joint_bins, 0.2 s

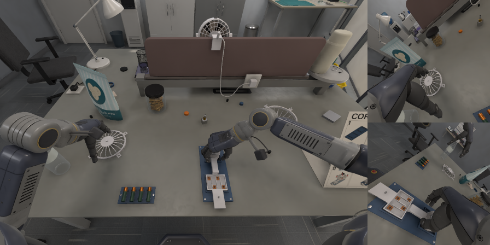R joints 55 75 -99 96 105 -60 -58, 420 -124 73, 0 0 -100, -2 100 0, 41, tips 15 18 124, 24 75 126, 6 74 125, -10 40 66, -21 39 60. L joints 75 46 -64 125 43 -97 21, 420 285 170, 0 0 -100, -100 0 0, 96, tips 15 12 123, 21 -106 124, 4 -106 125, -13 -107 122, -28 -104 102. Torso joints 516. Base. Head 0 48. Camera 112 0 625, 67 0 -75, 0 -100 0

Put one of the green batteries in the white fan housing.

128 128 128 128 128 128 128 149 128 112 127 125 145 127 128 107 104 128 128 128 128 128 128 128 128 128 128 128 128 128 255 128 128 128 128 128 128 128 128 128 128 128 128 128 128 128 128 128 128 128 128 128
